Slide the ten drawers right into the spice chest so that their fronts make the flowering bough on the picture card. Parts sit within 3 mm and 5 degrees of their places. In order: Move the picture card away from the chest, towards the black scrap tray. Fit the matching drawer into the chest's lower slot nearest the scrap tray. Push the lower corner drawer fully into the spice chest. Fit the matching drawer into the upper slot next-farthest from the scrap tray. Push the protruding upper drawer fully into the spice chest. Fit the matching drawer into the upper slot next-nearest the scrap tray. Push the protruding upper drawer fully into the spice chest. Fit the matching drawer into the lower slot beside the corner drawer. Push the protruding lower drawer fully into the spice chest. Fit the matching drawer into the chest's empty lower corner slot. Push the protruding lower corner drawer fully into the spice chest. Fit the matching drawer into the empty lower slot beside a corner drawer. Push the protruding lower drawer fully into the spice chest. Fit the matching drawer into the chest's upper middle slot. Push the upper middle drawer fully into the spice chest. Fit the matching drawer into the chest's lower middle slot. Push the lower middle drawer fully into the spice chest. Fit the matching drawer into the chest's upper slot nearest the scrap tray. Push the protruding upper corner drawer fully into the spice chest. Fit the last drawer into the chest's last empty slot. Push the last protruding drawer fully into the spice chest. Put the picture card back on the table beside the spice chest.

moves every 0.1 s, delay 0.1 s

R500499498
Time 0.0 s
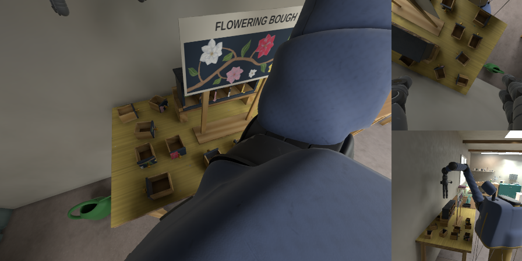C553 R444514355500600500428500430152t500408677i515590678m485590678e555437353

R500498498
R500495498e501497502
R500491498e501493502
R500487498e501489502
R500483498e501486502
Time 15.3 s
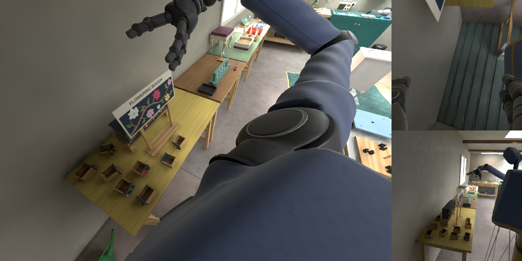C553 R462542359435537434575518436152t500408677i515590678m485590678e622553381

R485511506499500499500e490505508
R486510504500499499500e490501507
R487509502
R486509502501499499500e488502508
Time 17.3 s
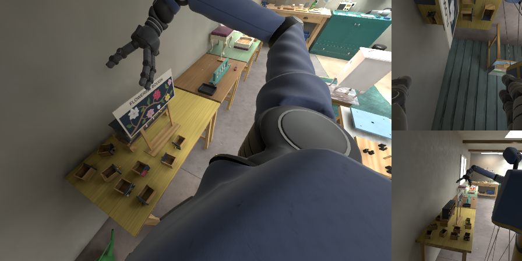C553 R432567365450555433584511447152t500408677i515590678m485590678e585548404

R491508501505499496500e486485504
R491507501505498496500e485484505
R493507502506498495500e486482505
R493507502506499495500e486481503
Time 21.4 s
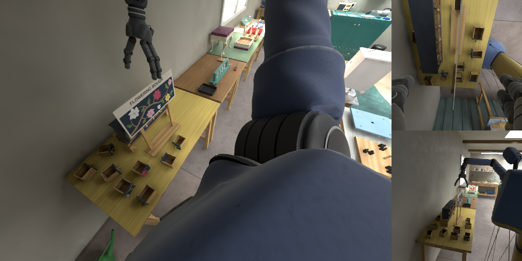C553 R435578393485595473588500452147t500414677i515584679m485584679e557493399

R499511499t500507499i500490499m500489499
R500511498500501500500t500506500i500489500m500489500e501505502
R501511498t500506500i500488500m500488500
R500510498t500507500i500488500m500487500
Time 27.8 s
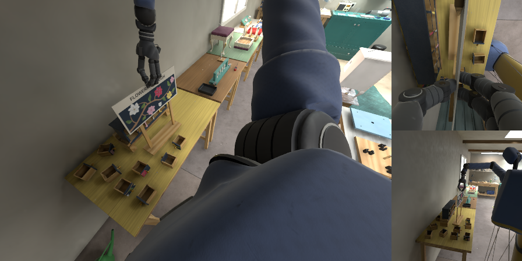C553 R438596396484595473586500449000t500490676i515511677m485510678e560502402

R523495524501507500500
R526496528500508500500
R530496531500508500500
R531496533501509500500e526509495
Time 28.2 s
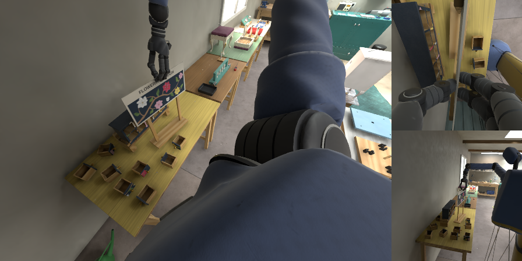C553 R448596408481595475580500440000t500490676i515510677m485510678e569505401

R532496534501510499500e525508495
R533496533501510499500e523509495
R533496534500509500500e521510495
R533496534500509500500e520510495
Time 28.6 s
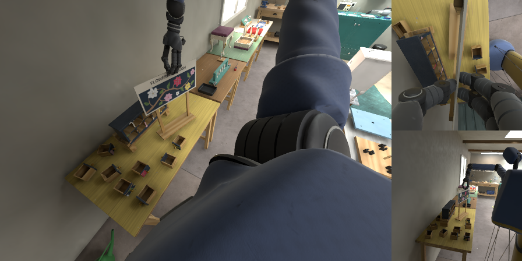C553 R462595423478595478571500429000t500490676i515510677m485510678e581509398

R533497534501510499500e518510496
R533497533501509499500e516509496
R533497533501509499500e515509496
R533497533501510500500e513507496
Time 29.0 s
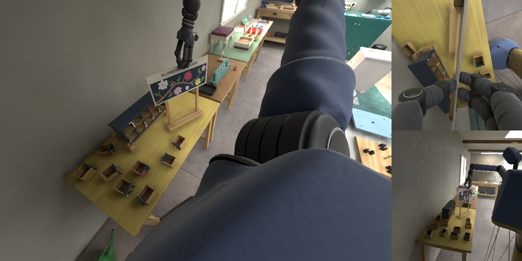C553 R476595439475595481560500420000t500490676i515510677m485510678e589513396

R533497533501510500500
R532496533501510499500
R528497534501511499500
R522497534501513499500
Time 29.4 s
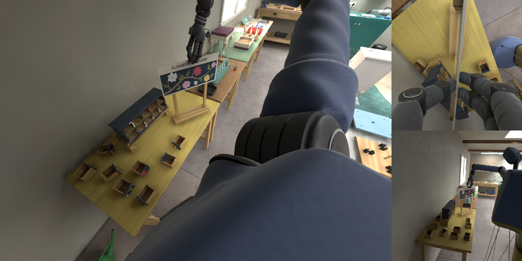C553 R490595454472595485547500412000t500490676i515510677m485510678e595516394

R513497533500514500500
R504497531501515500500e489496505
R498497530501515499500
R496497529501516500500
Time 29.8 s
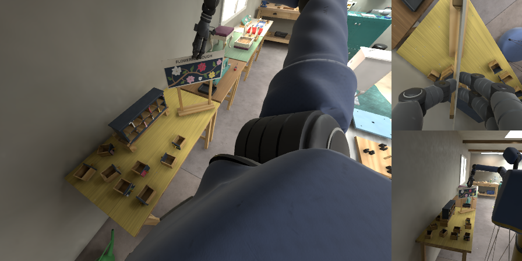C553 R495596469470595491528499404000t500490676i515510677m485510678e594517394

R496499528501516500500
R496500528501515500500
R495501526501514500500
R496501523501514500500
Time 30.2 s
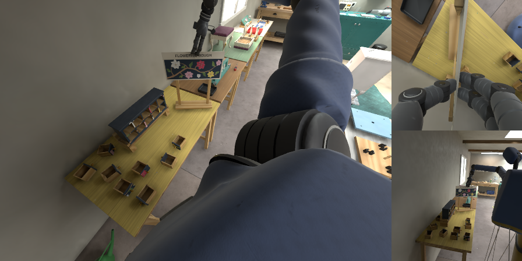C553 R493597483469595497506499400000t500490676i515510677m485510678e588516397

R496500519501512500500
R497499516501510500500
R498499512501508500500
R498499508501506500500
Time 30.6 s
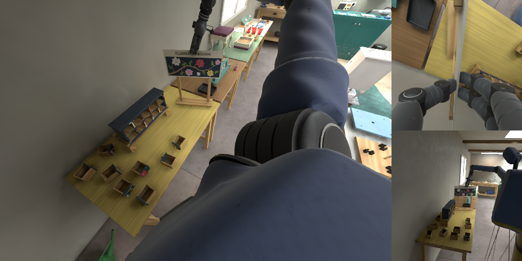C553 R492598492470595503489499401000t500490676i515510677m485510678e583516399

R499501503
R500504500501501500500e495502502
R500506498e496503502
R500505497e497504502
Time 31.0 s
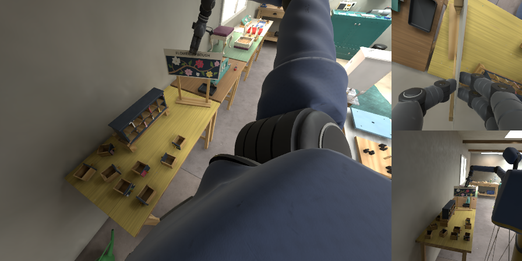C553 R492600494470595505485500401000t500490676i515510677m485510678e582516399

Re495503503
R500504498500500500500
hold
hold
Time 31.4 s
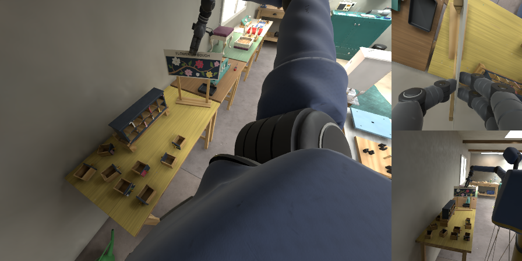C553 R491601495469595505485500401000t500490676i515510677m485510677e582517400

R500497498500500500500
R500497498
hold
hold
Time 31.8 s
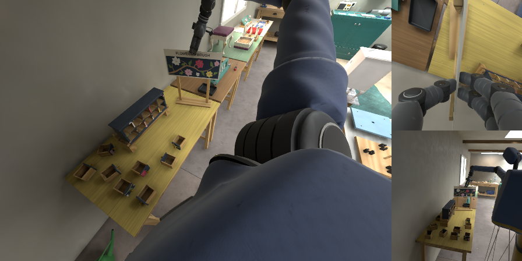C553 R491601495469595505485500401000t500490676i515510677m485510678e582517400

hold
R500496497
hold
hold
hold
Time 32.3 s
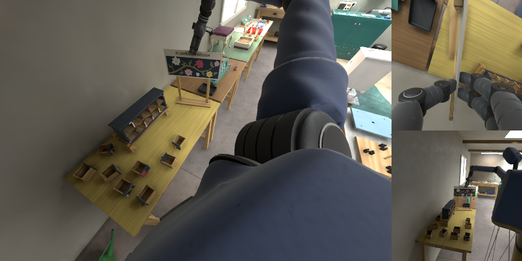C553 R491600494469595505485500401000t500490676i515510677m485510678e583517399

R500498498t500514494i500490496m500489495
Rt500505498i500496499m500496499
Rt500499500i500501500m500501500
Rt500498500i500502500m500502500
Rt500497500i500503500m500503500
Rt500497500i500504500m500504500
Rt500492499i500506500m500506500
hold
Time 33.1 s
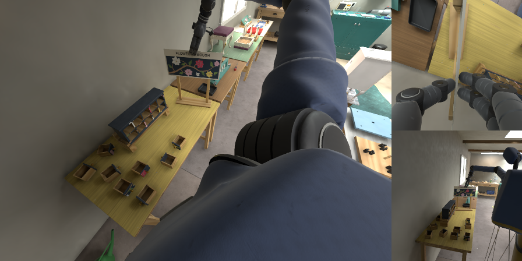C553 R491600494469595505485500401005t500486677i515514678m485513678e582517400

Rt500495500
Rt500499500m500502500
R500497497t500497500i500504500m500504500
R500494497
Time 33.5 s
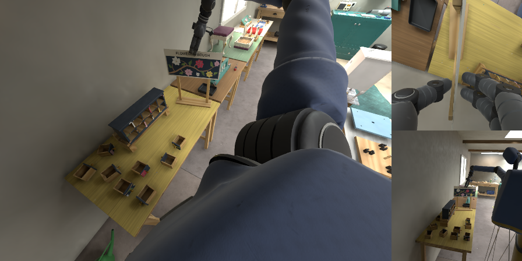C553 R491600494469595505485500401016t500480676i515518678m485518678e583517400

R500488497t500496500i500504500m500505500
R500477497t500496500i500504500m500504500
R500469497
R500476497m500502500
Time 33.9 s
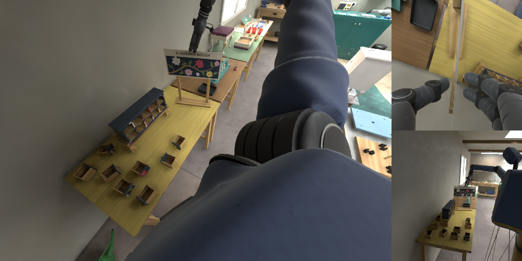C553 R492594494469595505485500401025t500475676i515523678m485523678e583515399

hold
hold
hold
R500488492500501500500t500495500i500505500m500505500
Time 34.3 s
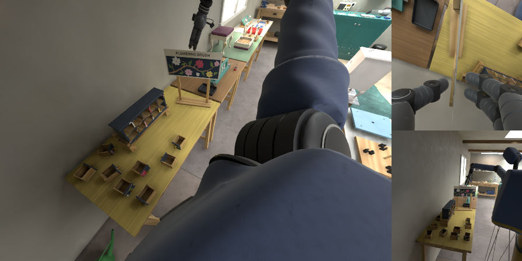C553 R492590494469595505485500401028t500474676i515524678m485525678e582513399

R498478483500503500500t500487500i500513500m500513500
R494481467500507500500t500479500i500521500m500521500e519501492
R490493452500512500500t500477500i500523500m500523500e528508490
R488508443500516501500
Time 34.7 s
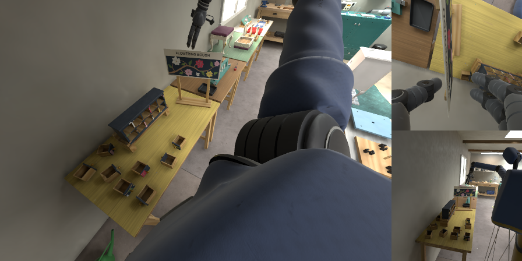C553 R490585485470595508477501403058t500459676i515539678m485539678e587513396

R487522442499518501500
R487533446499520501500
R487539449499522501500
R487542450499523502500e514518496
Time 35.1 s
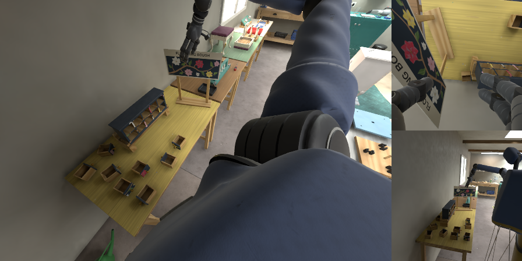C553 R485595462473595518450502413082t500447676i515551678m485551678e600522393

R488543451499524502500
R489542452499525502500
R489542453499526501500
R488542454500527501500e479498511
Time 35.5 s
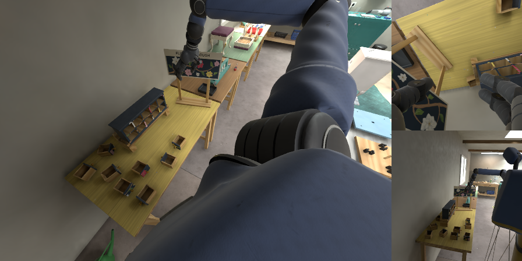C553 R480614442479594527422501438082t500447676i515551678m485552678e603527393

R487542453500527501500e470493514
R487541453500527501500e461491517
R488542453500527501500e451491519
R489542454500527500500
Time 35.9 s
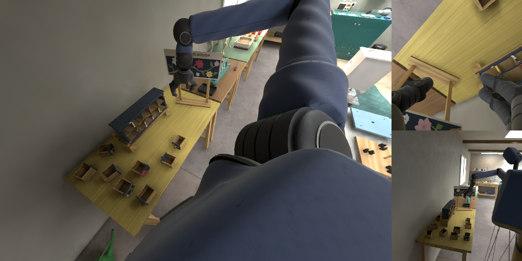C553 R475633423491593535403500474082t500447676i515551678m485552678e589524399

R489542455500527500500
R489544455500526500500
R489545455500525500500e426508516
R489544455500523500500e422513511
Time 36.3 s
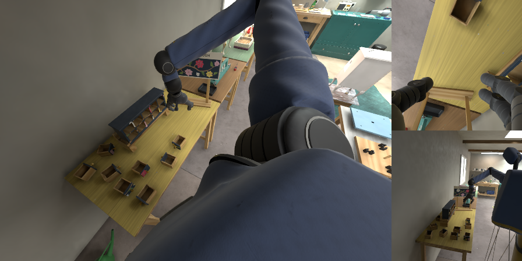C553 R471652405505593537401500513082t500447676i515551678m485552678e559522408

R488543454500522500500e424520507
R489543453500521500500e428528503
R490543455500519500500e436533500
R491540463500515500500e449533498
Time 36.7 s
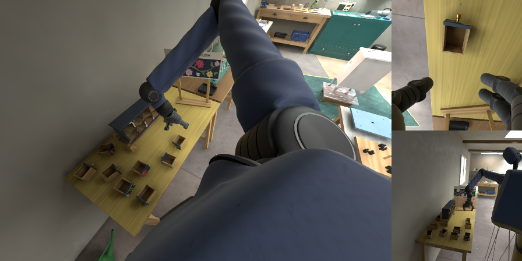C553 R467672386517592535410500543082t500447676i515551678m485552678e524529412

R494536472500511500500e465531498
R497528483500506500500e481524499
R499520492
R500510497
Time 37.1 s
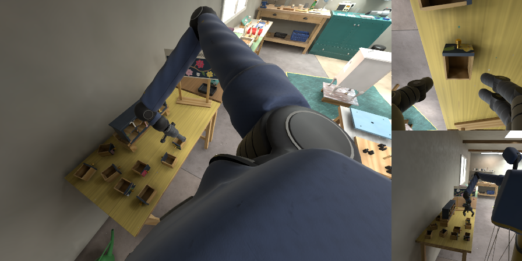C553 R465686376522592533417500555082t500447676i515551678m485552678e505542410

hold
hold
hold
hold
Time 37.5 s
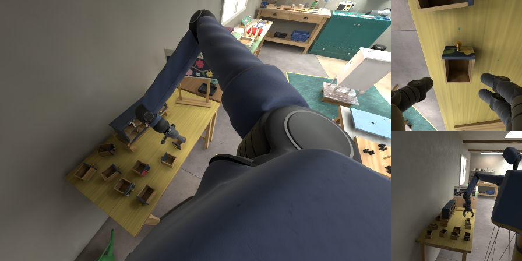C553 R465688376522592533417500555082t500447676i515551678m485552678e504544410

hold
hold
R500498499
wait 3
R499505497500499500500
R498512494500497500500
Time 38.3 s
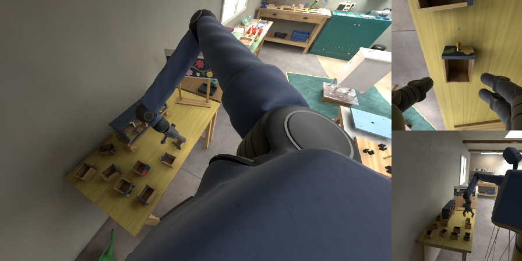C553 R465688376522592533417500555082t500447676i515551678m485552678e504544410

R497518493500496500500
R497522493500496500500
R498524495500497500500e494518499
R499524496t500501500i500499500m500499500
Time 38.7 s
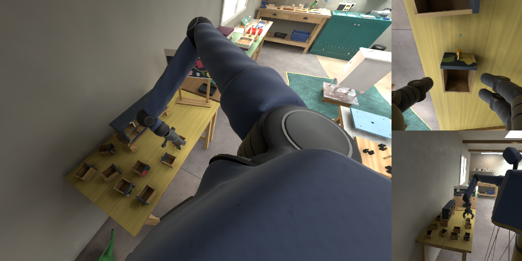C553 R464696374520592533414500551082t500447676i515551678m485552678e501550410

R499519498t500504500i500497500m500497500
R500514498t500501500i500499500m500499500
R500507499t500504500i500497500m500497500
Rt500499500i500501500m500499500
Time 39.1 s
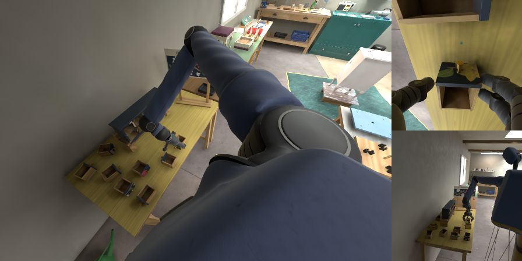C553 R464705373520592533413501550079t500449676i515550678m485550678e498557409

Ri500501500m500501500
R500498498t500504500i500496500m500496500
Ri500495500m500495500
Rt500505500
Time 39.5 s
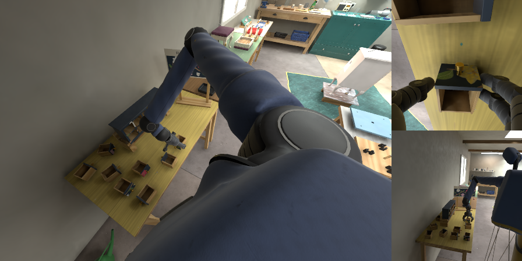C553 R463705373520592533413500550075t500450676i515548678m485548678e498557409

Rt500505500i500495500m500495500
Rt500501500i500500501m500499500
Rt500504500i500497500m500496500
Rt500510499i500492499m500492499
Rt500517497i500487498m500487498
R500498498
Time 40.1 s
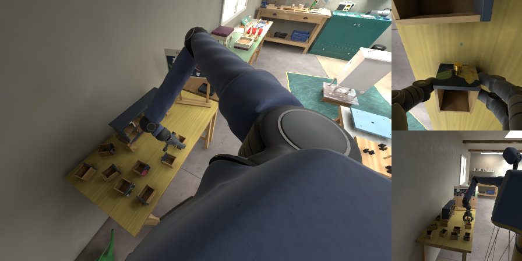C553 R463705373520592533413500550066t500455677i515544678m485544678e498557409

R500492498t500517497i500487498m500486498
R500484498t500516497
R500475499t500515497m500487498e507482503
R500470498i500488498e506478502
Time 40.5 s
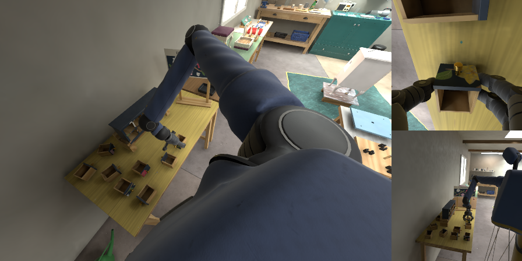C553 R464701373520592533413500550065t500456676i515543678m485543678e499555409

R500473498t500514497m500488498
R500480498i500489498
R500489499
hold
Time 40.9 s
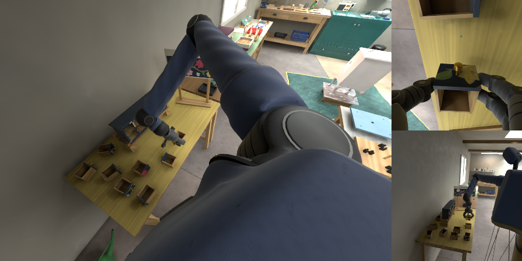C553 R464692373519592533413500550065t500456676i515543678m485543678e501547410

hold
hold
R500488502500498500500
R500478508500494500500
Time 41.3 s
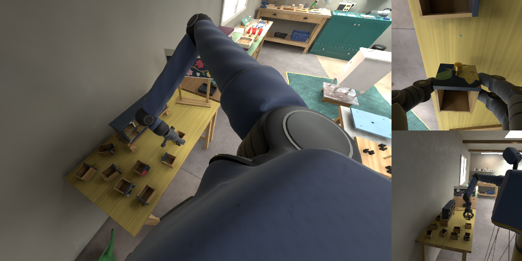C553 R464691373520592533413501550065t500456676i515543678m485543678e501547410

R499479521500485500500
R498486534501476500500e544486507
R498492537501472500500e552490507
R497493535501472500500e555493505
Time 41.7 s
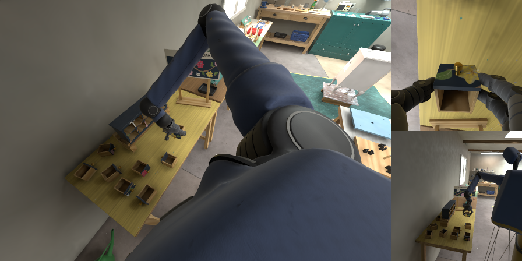C553 R463684385510592537403501525065t500456676i515543678m485543678e513541412

R497494532501472501500e560496503
R497493529501473501500e566499501
R498492528501473501500e566503499
R498493527501474501500e565505496
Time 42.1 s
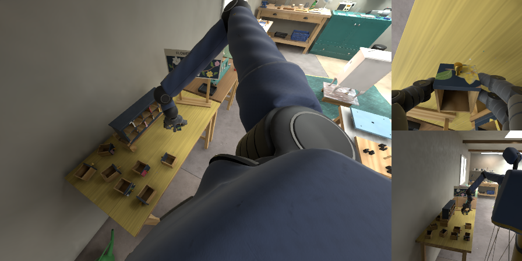C553 R461682398495592539401501485065t500456676i515543678m485543678e536538413

R498494527500474501500e563504493
R497494528500473501500e560505491
R497493530501473501500e557505489
R498492533501472501500e552505488
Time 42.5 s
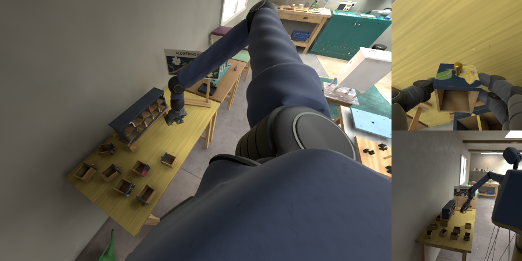C553 R459681410481592533415501448065t500456676i515543678m485543678e559538411

R499492535500472501500e546506488
R495493536500473501500e533510491
R489493536501476501500e522515494
R485495528501484501500e510520498
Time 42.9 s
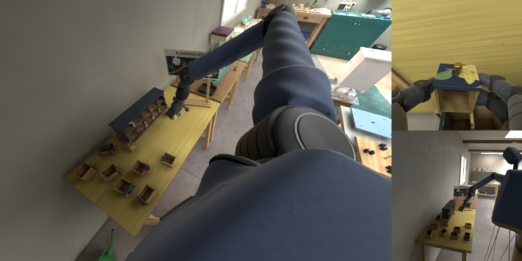C553 R456678426469592523442500419065t500456676i515543678m485543678e576540406

R485496517500493501500e500517501
R489498507500498501500e498510501
Re500505500
R500497498
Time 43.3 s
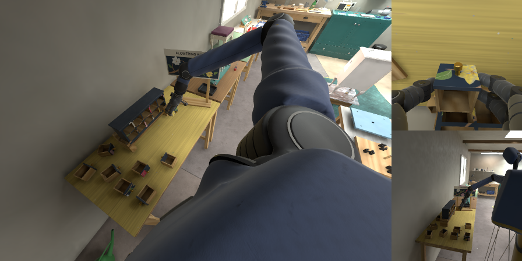C553 R451678432466592519451500413065t500456676i515543678m485543678e577546406

hold
hold
hold
hold
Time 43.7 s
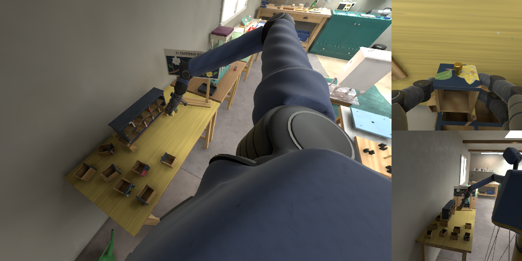C553 R451677432465592519451500413065t500456676i515543678m485543678e577546406

hold
R496498499
R493497499
R491497499500499500500
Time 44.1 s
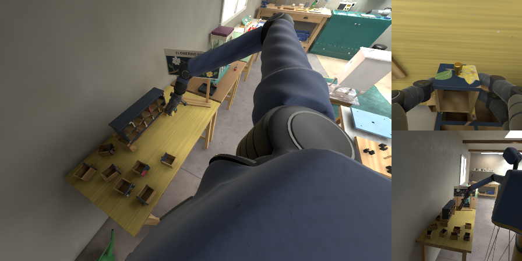C553 R450677433465592519451500413065t500456676i515543678m485543678e577546406

R491498499
R494498499
hold
hold
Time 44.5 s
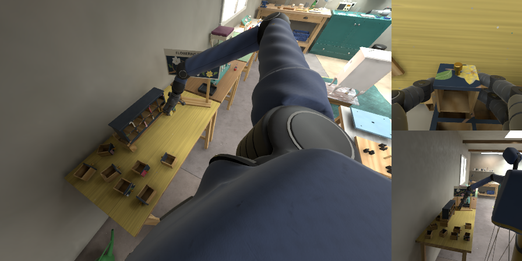C553 R448677433465592519452500412065t500456676i515543678m485543678e574546407

hold
R496498501
R491498503
R490498504
